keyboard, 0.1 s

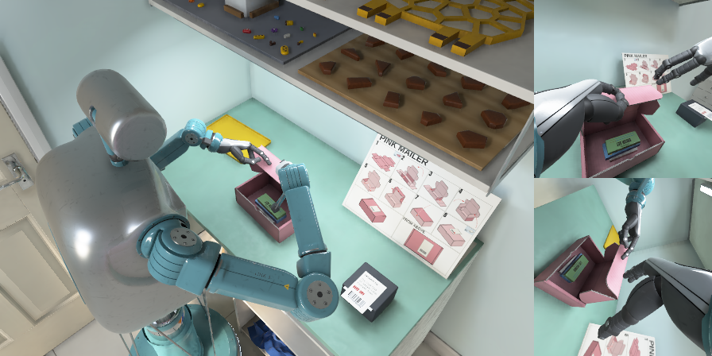R 63 895 820, 39 88 27, -47 -6 88, 96, tips 15 -12 123, 21 105 125, 4 106 125. L -70 942 926, 46 66 -60, -82 5 -57, 0, tips 33 -78 95, 27 -105 123, 6 -40 64. Base. Camera 1962, -2 73 69, 100 3 0

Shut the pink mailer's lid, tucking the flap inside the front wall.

R> f3 w6 k1 e4 j4 L> a2 f2 s2 index 1 1 0
